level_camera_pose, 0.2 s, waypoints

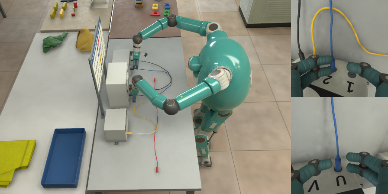R -135 1474 1657, -14 97 -19, 5 -19 -98, 24, tips 0 -22 129, 12 20 131, -12 20 131. L -135 1474 1361, -17 94 31, -5 31 -95, 25, tips 0 22 129, 12 -21 131, -12 -20 131. Base. Camera 2385, -3 74 67, 100 4 0
R466869664486597481505481402024t500500500i500500500m500500500 L466869590483594531495531405025t500500500i500500500m500500500 B500500500

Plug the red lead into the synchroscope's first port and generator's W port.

R471865663481597483491481402024t500501500 L471865580479594528508530405025i500501500
